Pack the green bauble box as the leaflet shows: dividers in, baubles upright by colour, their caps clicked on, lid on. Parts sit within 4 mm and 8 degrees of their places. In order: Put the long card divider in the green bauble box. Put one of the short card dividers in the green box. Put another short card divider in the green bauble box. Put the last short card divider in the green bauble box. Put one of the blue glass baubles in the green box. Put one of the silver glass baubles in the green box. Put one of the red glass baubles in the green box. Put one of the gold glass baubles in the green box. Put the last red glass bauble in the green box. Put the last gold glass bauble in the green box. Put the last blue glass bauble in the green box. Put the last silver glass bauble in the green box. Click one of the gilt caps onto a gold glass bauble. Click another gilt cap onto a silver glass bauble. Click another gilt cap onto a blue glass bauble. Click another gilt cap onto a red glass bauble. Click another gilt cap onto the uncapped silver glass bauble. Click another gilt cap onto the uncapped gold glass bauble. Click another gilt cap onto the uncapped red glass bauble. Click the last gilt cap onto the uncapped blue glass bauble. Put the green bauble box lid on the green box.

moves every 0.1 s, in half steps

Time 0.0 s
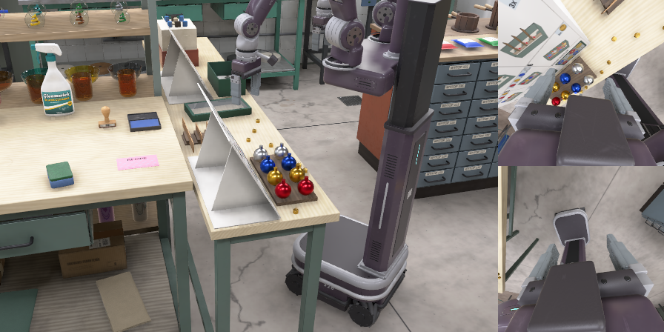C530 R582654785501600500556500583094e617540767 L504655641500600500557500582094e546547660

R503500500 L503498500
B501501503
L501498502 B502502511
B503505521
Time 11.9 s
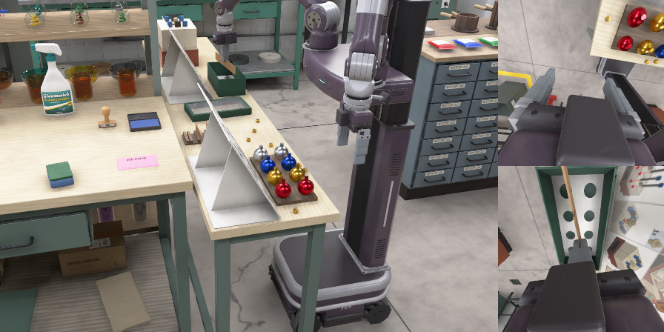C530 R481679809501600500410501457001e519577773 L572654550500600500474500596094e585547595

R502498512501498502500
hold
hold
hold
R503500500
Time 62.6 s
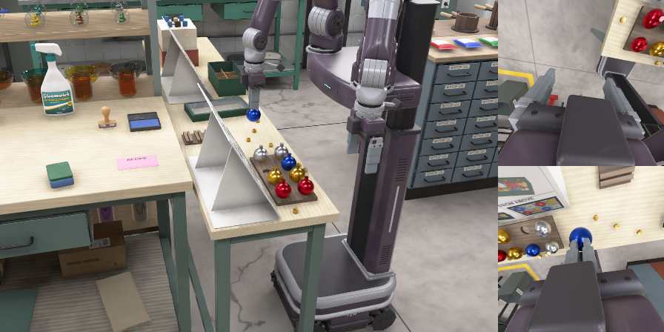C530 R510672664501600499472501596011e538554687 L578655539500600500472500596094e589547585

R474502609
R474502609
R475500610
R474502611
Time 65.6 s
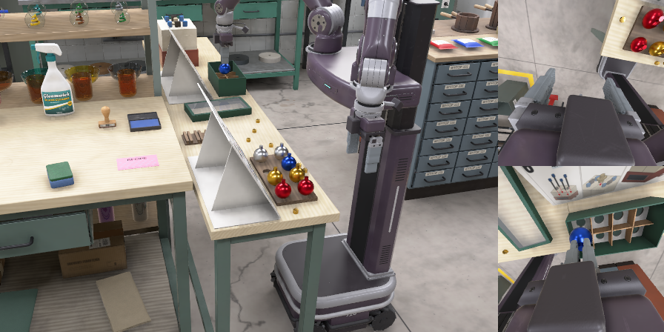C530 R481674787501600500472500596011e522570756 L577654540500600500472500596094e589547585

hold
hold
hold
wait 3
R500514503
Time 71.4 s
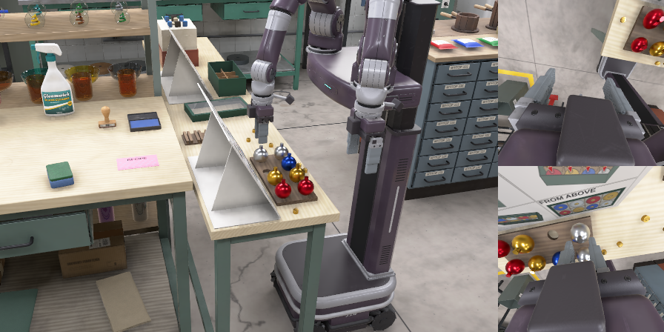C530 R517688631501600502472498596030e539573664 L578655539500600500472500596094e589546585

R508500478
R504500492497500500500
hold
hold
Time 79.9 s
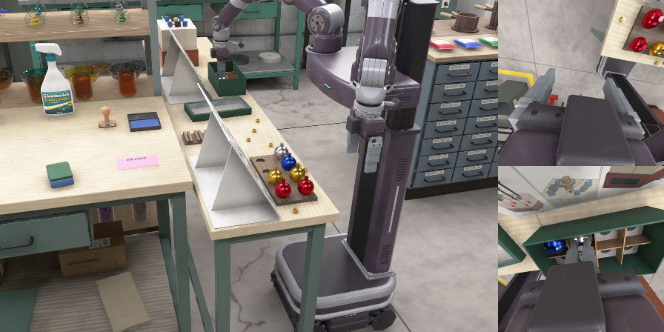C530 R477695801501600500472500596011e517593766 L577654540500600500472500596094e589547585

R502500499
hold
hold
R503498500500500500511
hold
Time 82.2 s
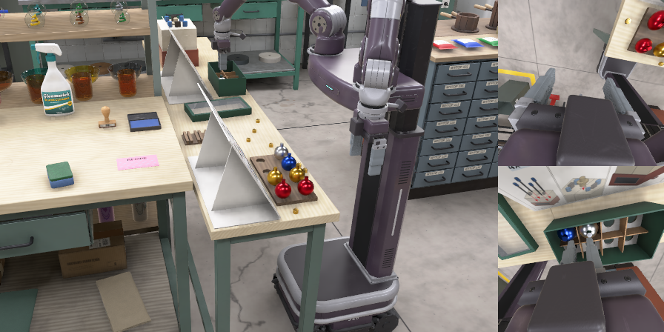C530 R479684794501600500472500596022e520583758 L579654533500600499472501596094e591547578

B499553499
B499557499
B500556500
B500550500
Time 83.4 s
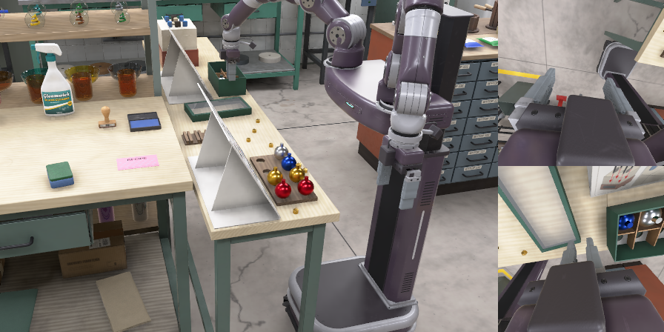C530 R489683761501600500472500596022e531584724 L589654500500600500472500596094e601547545

hold
hold
hold
hold
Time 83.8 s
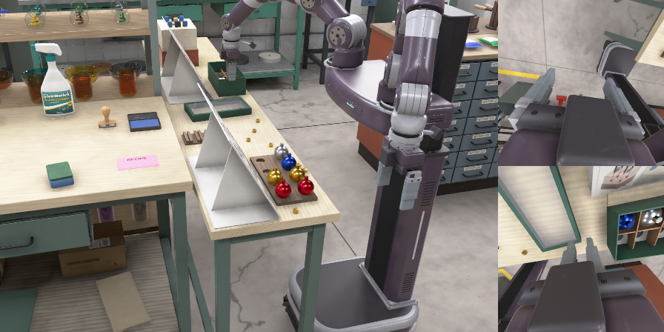C530 R489683761501600500472500596022e531584724 L589654500500600500472500596094e601547545

R505476490500500500508
R508456475
R515464443
R524484411
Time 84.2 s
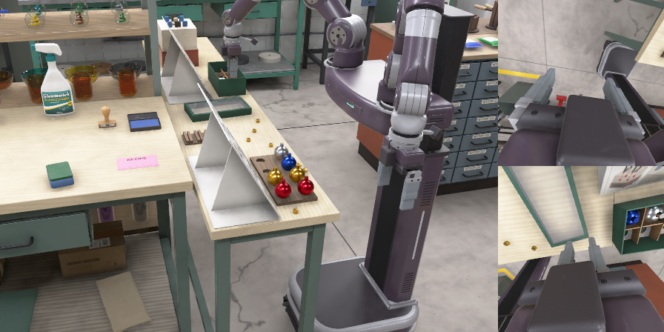C530 R491677753500600501472499596030e532576720 L589654500500600500472500596094e601547545

R530498396
R529504392
R529506392
R530506390
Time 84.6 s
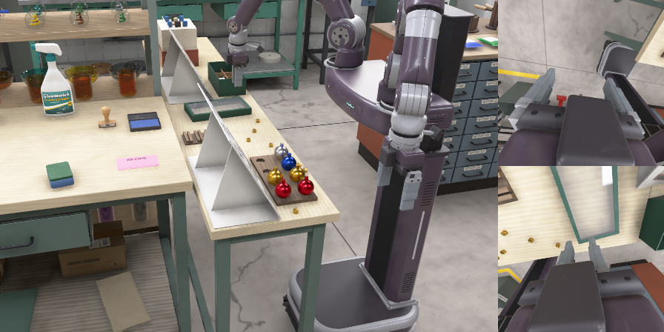C530 R496678729500600501472499596030e534567708 L589654500500600500472500596094e601547545

R530506390
R530506390
R529506389
R530506390
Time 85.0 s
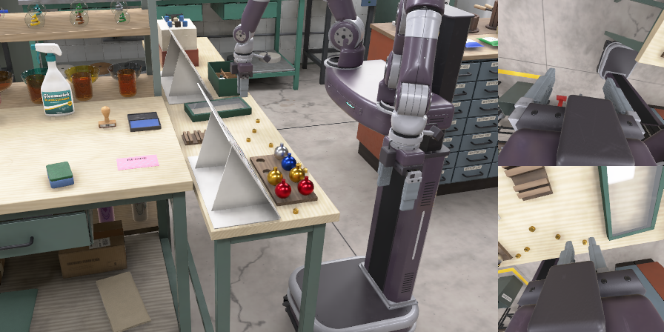C530 R502679706500600502472499596030e535562696 L589654500500600500472500596094e601547545

R530508390
R529508389
R528506390
R529506392
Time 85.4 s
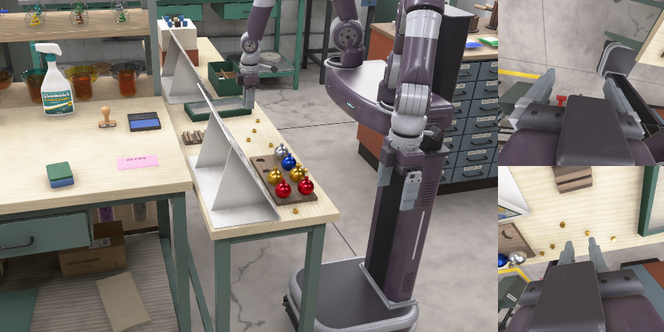C530 R508681682501600502472498596030e535560681 L589654500500600500472500596094e601547545

R530506390
R530508390
R529508389
R529506389
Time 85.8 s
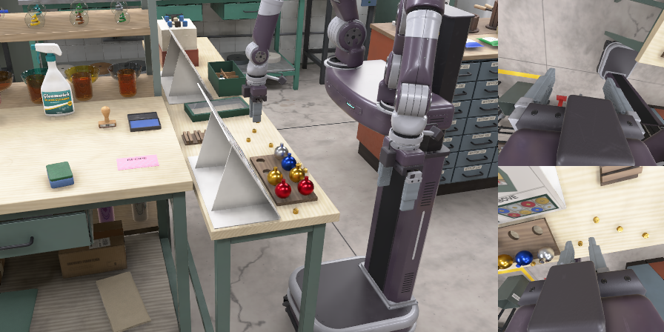C530 R513683659500600502472498596030e537560666 L589655500500600500472500596094e601547545

R529506392
R529506392
R529506389494500500500
R529506389
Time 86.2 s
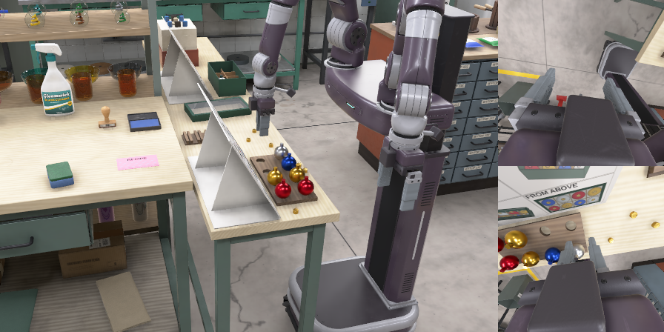C530 R519684635500600502473498596030e541562650 L589655500500600500472500596094e601547545

R529506392
R529506389
R529506392
R530506390
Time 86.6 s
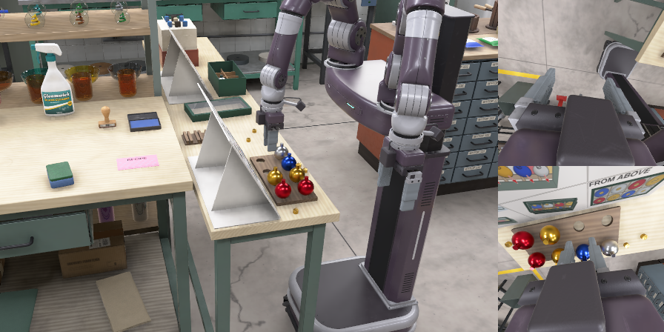C530 R524686612500600502473499596030e546566636 L589655499500600500472500596094e601546545

R529506392
R529506389
R529506392
R527504396
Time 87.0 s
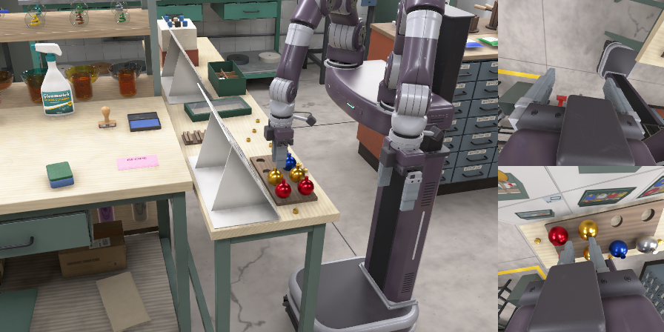C530 R530687588500600502473499596030e552572624 L589655499500600500472500596094e601546545

R524504411
R518504432
R512502456
R506500476
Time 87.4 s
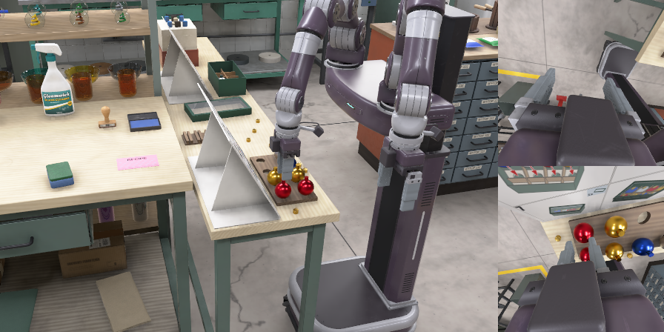C530 R533688575500600501472499596030e555579617 L589655499500600500472500596094e601546545

R504498492
hold
R501498502
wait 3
R501498504
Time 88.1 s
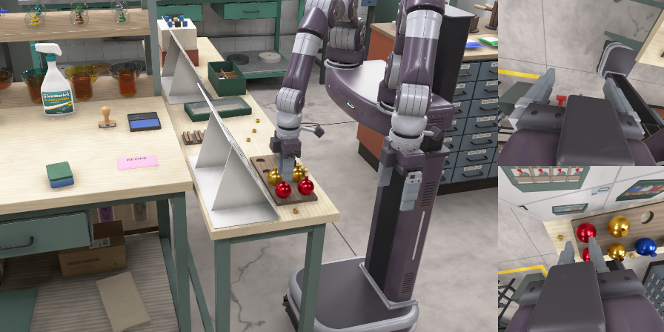C530 R533688574500600500472500596030e555579616 L589655500500600500472500596094e601546545

hold
R501498504
hold
hold
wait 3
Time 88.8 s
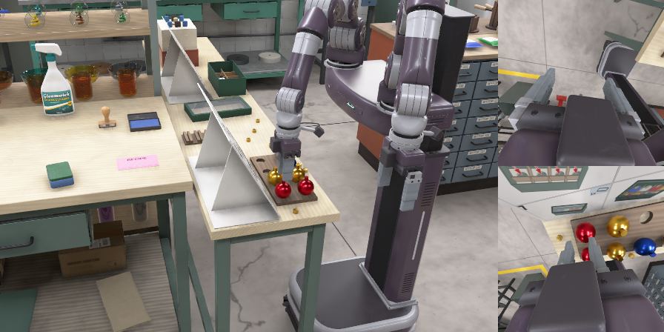C530 R533688575500600500472500596030e555579616 L589655500500600500472500596094e601546545

R499512511
R498524520
R499528517
R501522510
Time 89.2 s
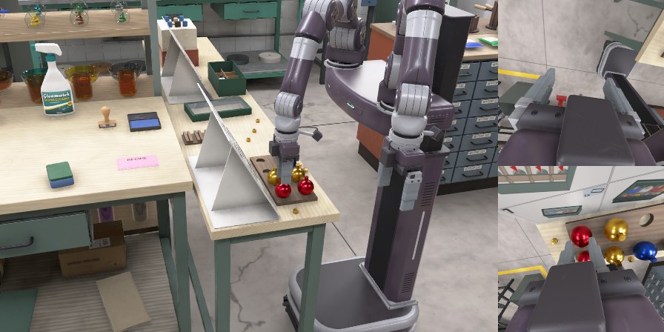C530 R533693577500600501472500596030e554581616 L589655500500600500472500596094e601546545

R501516504
R501508502
hold
hold
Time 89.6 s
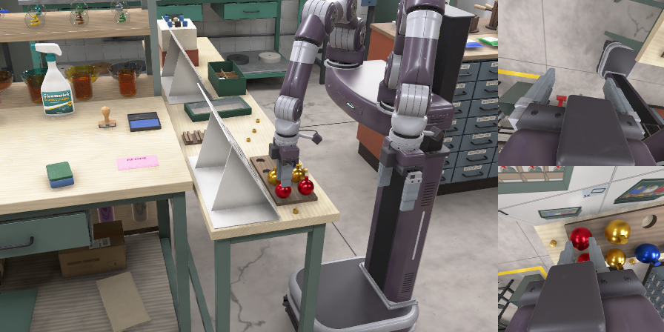C530 R533695577500600500472500596030e553583616 L589655499500600500472500596094e601546545

R501498504500500500480
hold
R501498502
hold
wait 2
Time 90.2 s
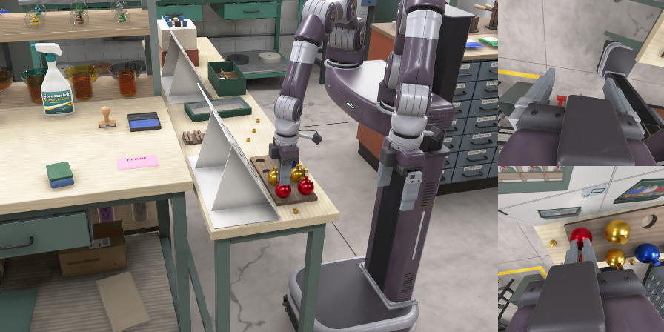C530 R533695577500600501472499596011e553583616 L589655500500600500472500596094e601546545

R501476502
R501452502
R501430502
R501420504
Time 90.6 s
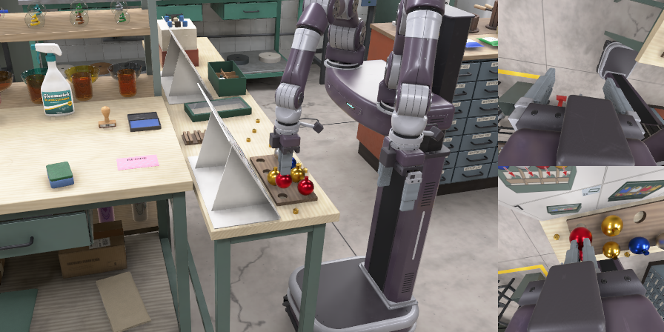C530 R533684577500600500472500596011e555576618 L589655500500600500472500596094e601546545

R501426504
R501442502
R501462502
R501480502
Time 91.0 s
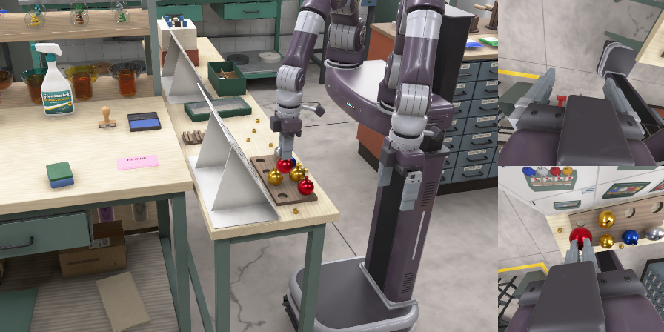C530 R533673577500600500472500596011e557568622 L589655500500600500472500596094e601546545

R500490503
hold
hold
hold
B500497500
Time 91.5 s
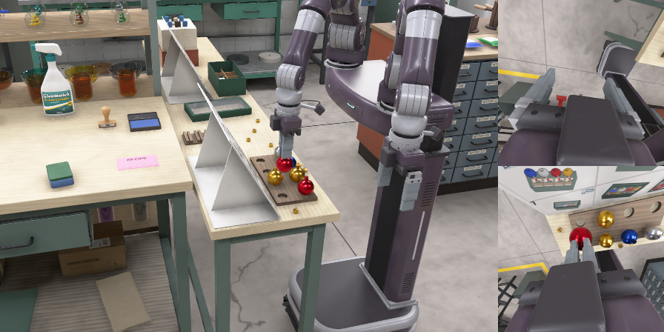C530 R532673578500600501472499596011e557568622 L589655500500600500472500596094e601546545

B500487500
B501473500
B501460500
B501450501
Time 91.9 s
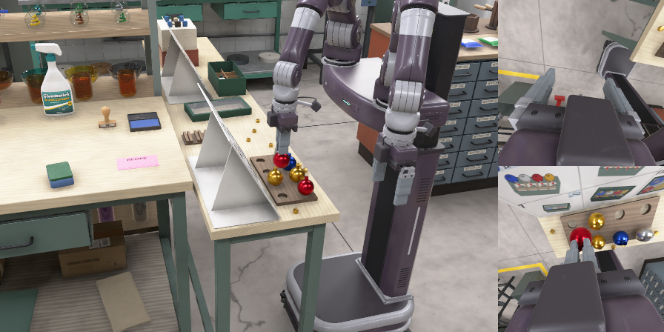C530 R530673587500600501472499596011e554567632 L586655509500600500472500596094e598546556

B501443501
R503498500 B501439500
B501440500
B501444501
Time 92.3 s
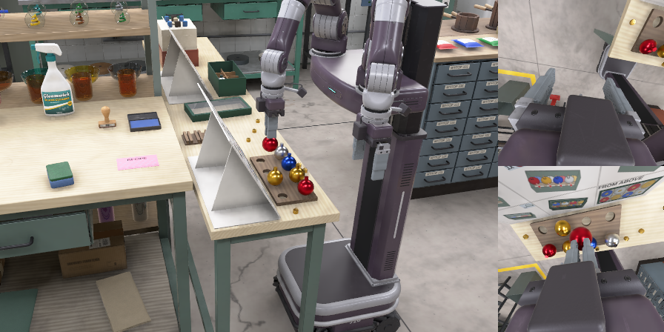C530 R522673612500600500472500596011e546568656 L579654534500600500472500596094e591546579

B501451501
B500462500
B500474500
B500488500
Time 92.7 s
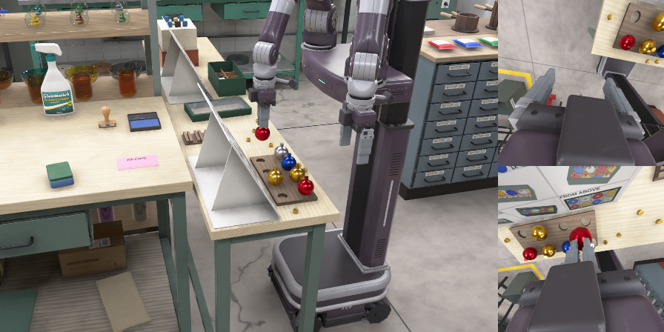C530 R517673629500600500472500596011e542568672 L574654551500600499472501596094e586547595

hold
hold
hold
hold
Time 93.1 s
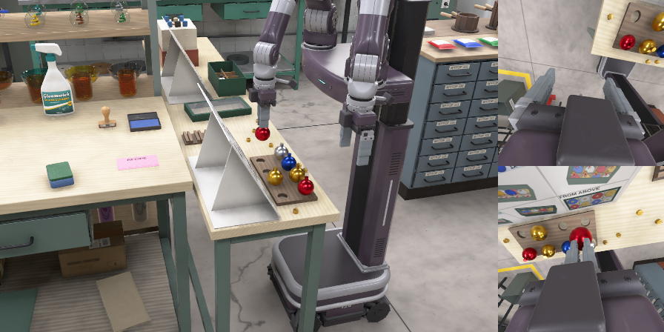C530 R518673627500600501472499596011e541568673 L574655550500600500472500596094e586547596

hold
hold
hold
hold
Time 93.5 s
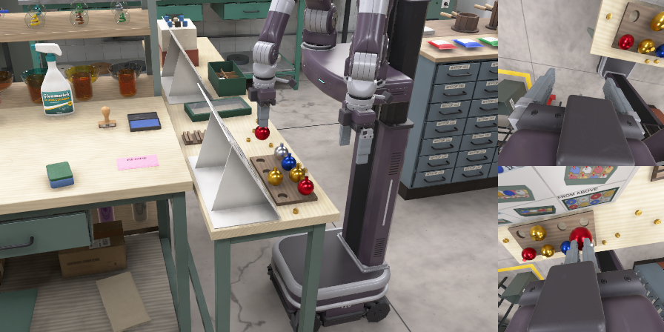C530 R517673628500600501472500596011e541568673 L574654551500600500472500596094e586546596

R501476510
R495456525
R486464561
R478484592
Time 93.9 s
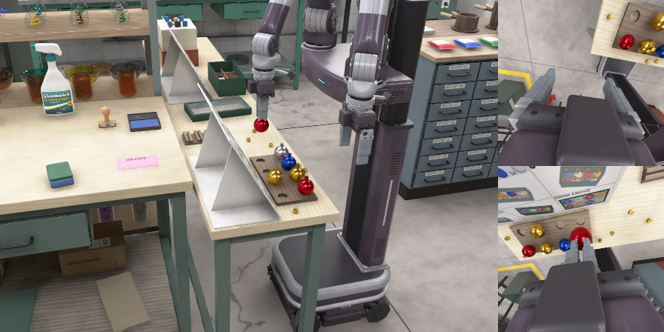C530 R516667634500600500472500596011e542562678 L574655550500600500472500596094e586546596

R474496606
R474500611
R472504613
R474504611
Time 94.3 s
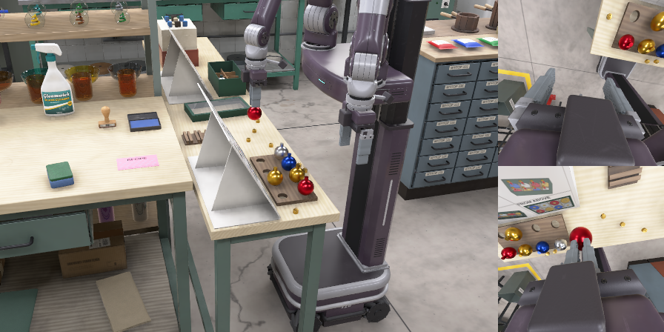C530 R510667657500600499472501596011e539555690 L574655551500600500472500596094e586546596

R473504614
R473504614
R473504614
R472504613
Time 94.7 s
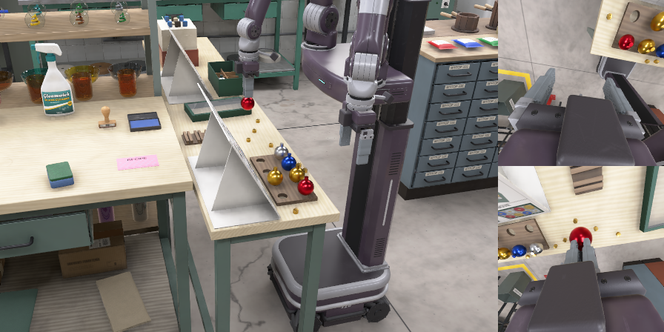C530 R505668681501600499472501596011e535552703 L574655551500600500472500596094e586547596

R474504611
R473504614
R473504614504500502500
R472504615
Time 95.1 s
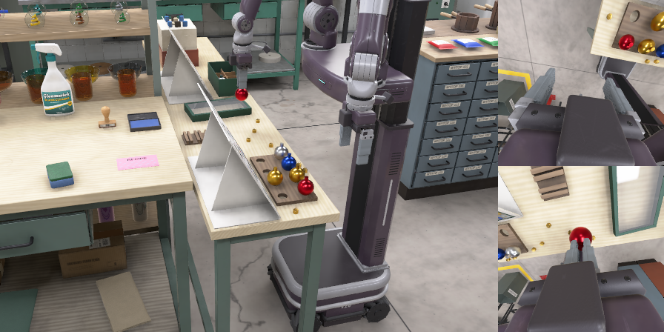C530 R499669704501600499472501596011e532550715 L574655550500600500472500596094e586547596

R473504614
R472504613
R472504613
R473504614
